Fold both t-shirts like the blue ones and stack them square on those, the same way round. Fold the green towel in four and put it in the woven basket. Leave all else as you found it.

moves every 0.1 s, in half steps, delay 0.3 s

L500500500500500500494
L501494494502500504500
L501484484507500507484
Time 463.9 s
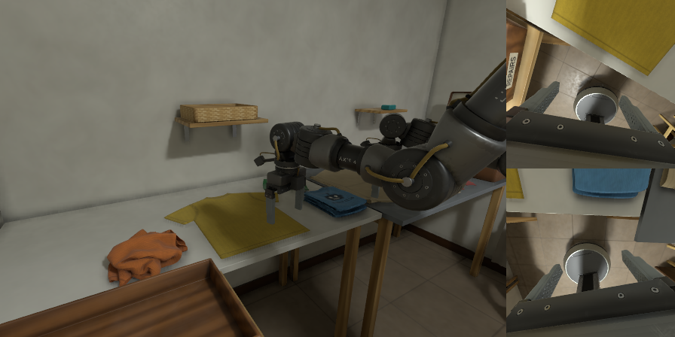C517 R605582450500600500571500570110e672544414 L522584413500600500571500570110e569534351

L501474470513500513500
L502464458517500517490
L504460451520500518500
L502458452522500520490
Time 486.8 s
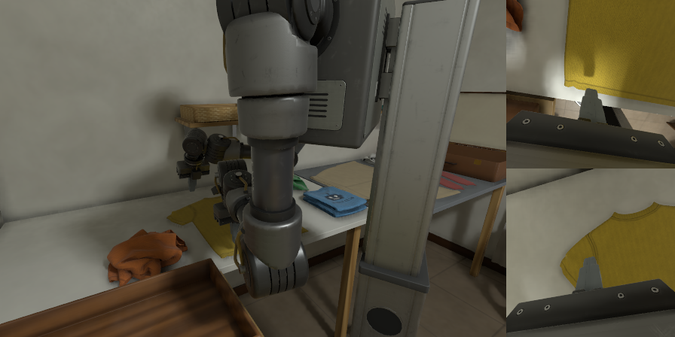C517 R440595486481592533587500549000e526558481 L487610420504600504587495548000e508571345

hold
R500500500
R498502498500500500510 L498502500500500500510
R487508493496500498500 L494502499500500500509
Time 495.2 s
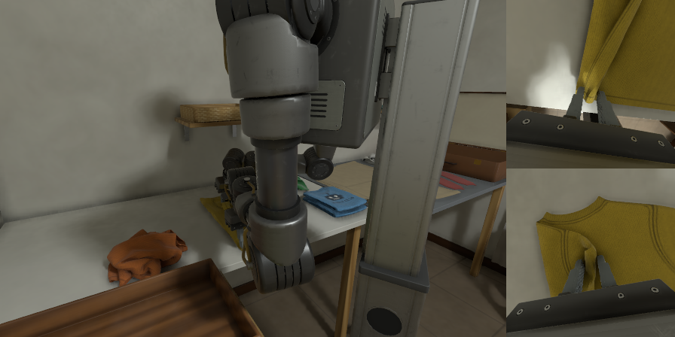C517 R471616503482593532587500549036e559566483 L496617426507599508587490548026e511571347

R510466495500500500506 L536498519511500491500
R516458495 L538496519511500489500
R522456494 L532494517511500491500
R516472497 L521496512
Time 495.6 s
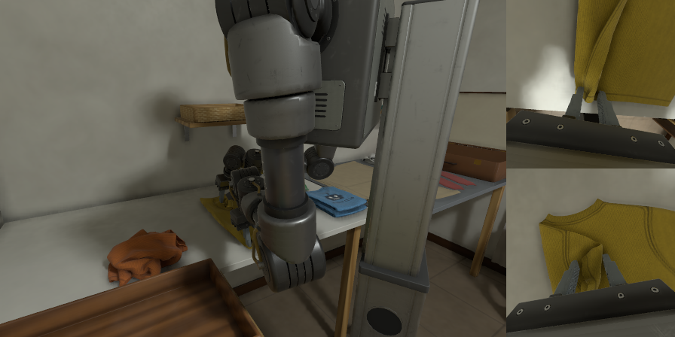C517 R472611502482593532587500549050e560566484 L502617430513598514586482547026e518570348

R508490499 Le500500500
Le492502499
R498500500500500500504 L498500498e490502499
R510490499 L502490502502500498504e496500502
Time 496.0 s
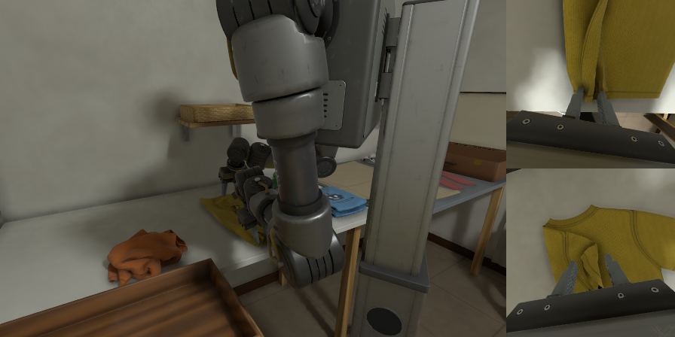C517 R476605502482593532587500549050e562565486 L507616433516597519585476546026e523569349

R532476499e528500504 L509474507506500496510e504498506
R548472500e545500504 L509456511510500497500e504500502
R554478501e550498502 L505446510514498501500
R540488503e538498503 L499456506510498503500
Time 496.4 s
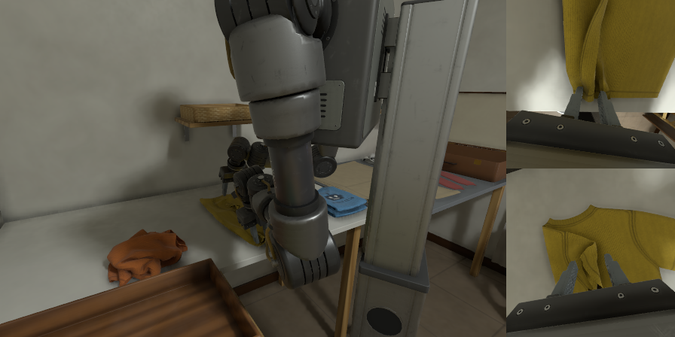C517 R478603502482593532587500549050e564565487 L507614433518596521585474546036e522569349

R520496500e518498502 L498478502
Re504500502 L498496500502500502500
L498500500
hold
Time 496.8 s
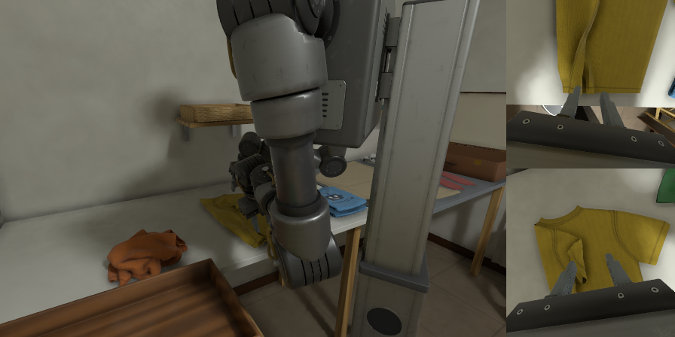C517 R486600502481593532587500549054e572565487 L508605434517595527585472545036e521570348

hold
hold
hold
hold
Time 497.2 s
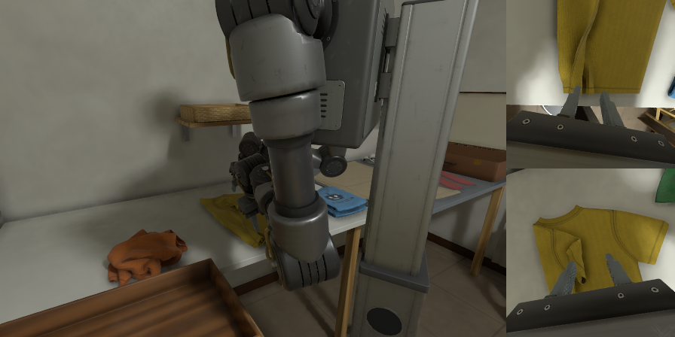C517 R486600502482593532587500549054e572565487 L507605434516595528585472545036e521570347

L492504495496500500494
L481508490490500503482
L471514484485500507500
L468518483483500508475
L471524484483500508500
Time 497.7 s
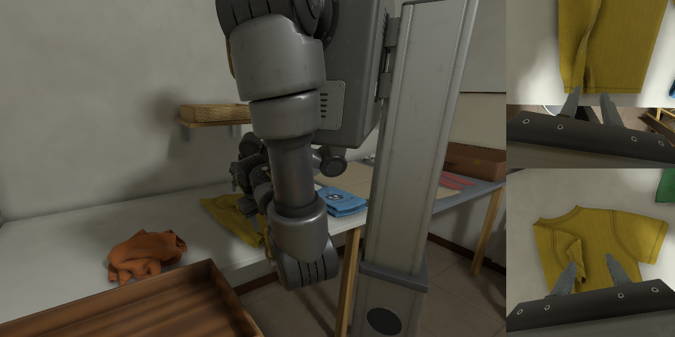C517 R486600502482593532587500549054e572565487 L506606433516595525585474546034e519570347

L477526488483500508500
L485530491486502505500
L491534493
L496530496
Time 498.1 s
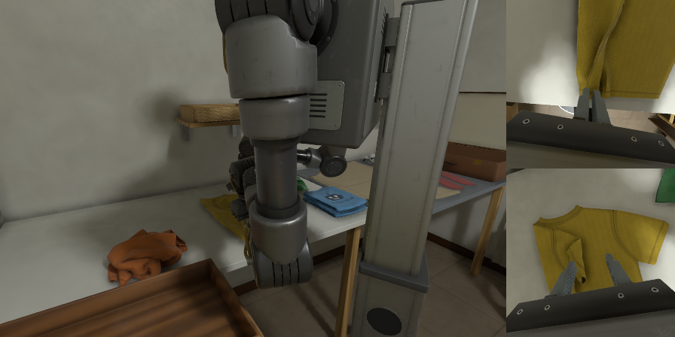C517 R486600502482593532587500549054e572565487 L500611430510599514586484548007e509571349

L498522498
L500514500
L500512500
L494506497
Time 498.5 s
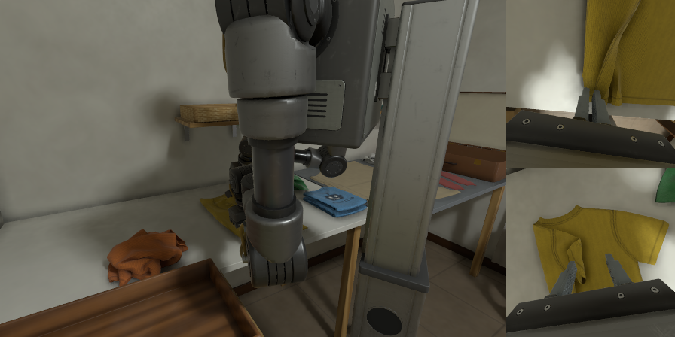C517 R486600502482593532587500549054e572565487 L498616430510599510587487548007e509571349

L489502493
L487502489500500502497
L487500491
L487500491500500500505
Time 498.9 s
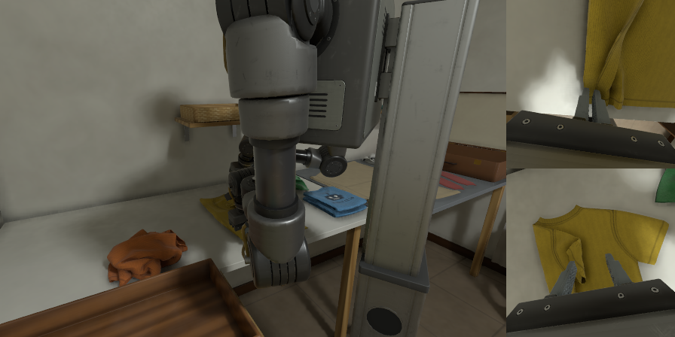C517 R486600502482593532587500549054e572565487 L497618429510599511587486548007e510571348

L485500491
L487502489
L487500491500500500497
L487500491
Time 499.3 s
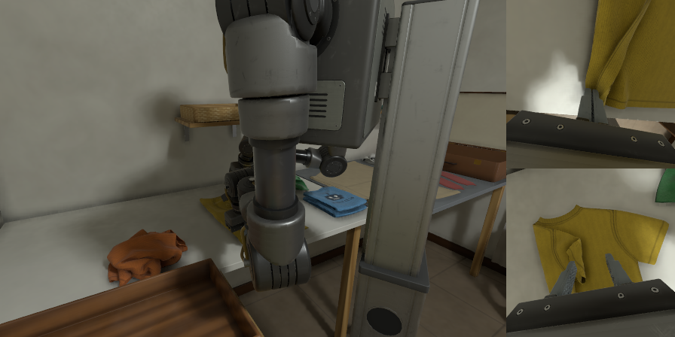C517 R486600502482593532587500549054e572565487 L495618427509599511587487548007e510571347

L487498491500500500507
L491494493
L496484498500500502520
L498466500
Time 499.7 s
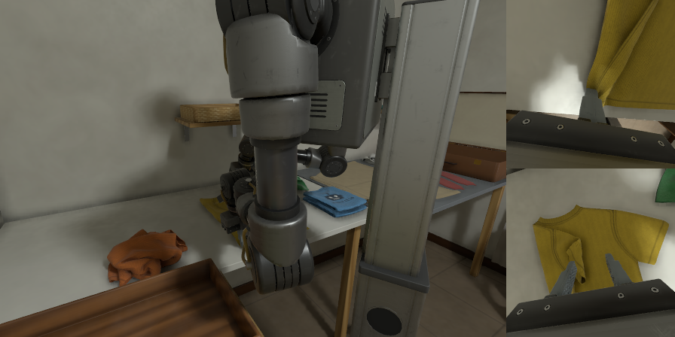C517 R486600502482593532587500549054e572565487 L492618425510599511587486548000e511571346

L498452500500500502527
L498446500511498509500
L500454500519498516500
L502472498517498513500
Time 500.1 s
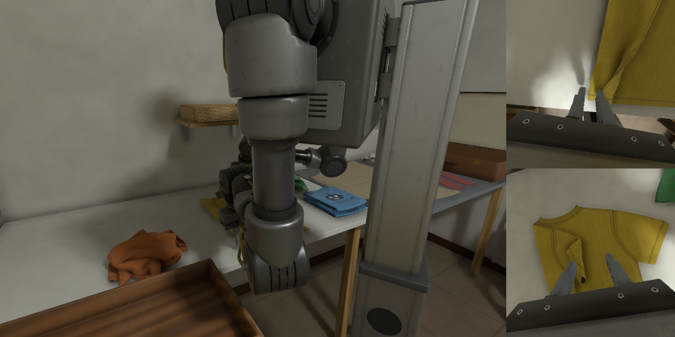C517 R486600502482593532587500549054e572565487 L492612425508599511587487548034e508571346

hold
hold
R500500502 L500500502500500500500
hold
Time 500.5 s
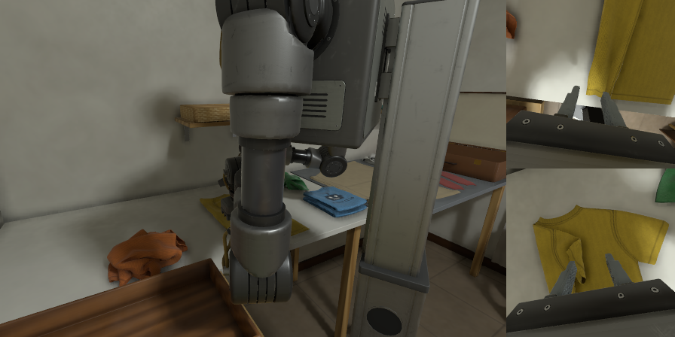C517 R486600502482593533587500549054e572565487 L492605425500598521587489548041e502572339

L500500500
B500500498
B500500491
B500500481
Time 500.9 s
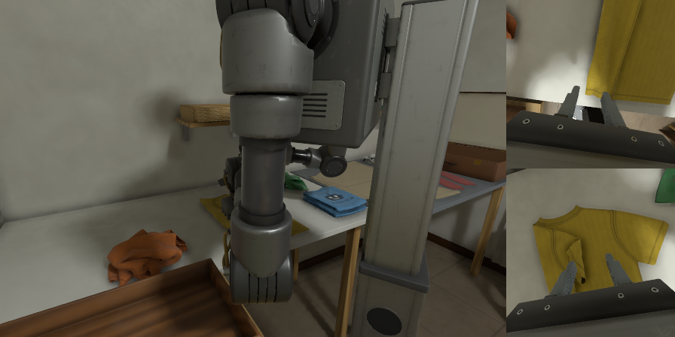C517 R486600502482593532587500549054e572565487 L492605425500598521587490548041e502572339

B500500470
R502500502 B500500460
B500500451
R502500500 B500500442
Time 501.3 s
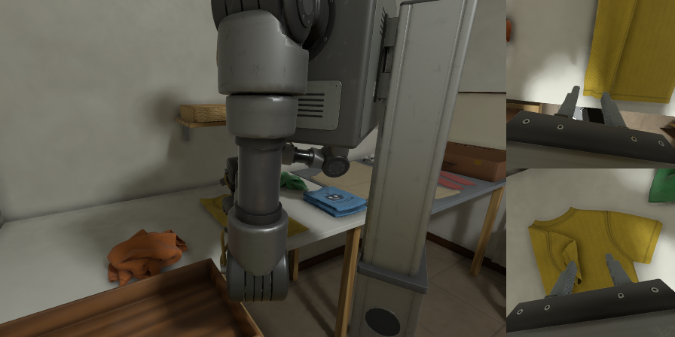C517 R492600505483593533590500545054e577565486 L493605428501598521589489544041e500572342

R502500500 B500500436
L502500502 B500500428
B500500423
L502500500500502500500 B500500420
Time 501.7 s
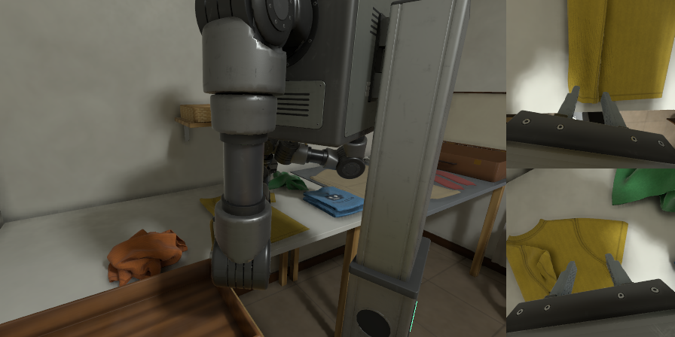C517 R511600513489593535595500530054e592565481 L500605436505598520595489529041e493572350

R502500500 B500500418
B500500415
L500498500 B500500414
B500500416
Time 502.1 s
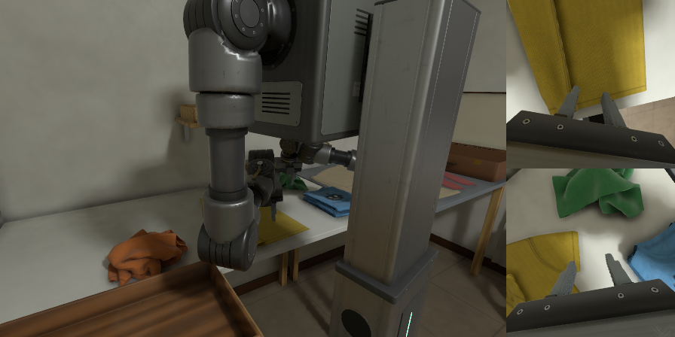C517 R541600518497593537600500508054e612565469 L513605446509598519599489506041e487572364

B500500420
B500500424
B500500428
B500500434
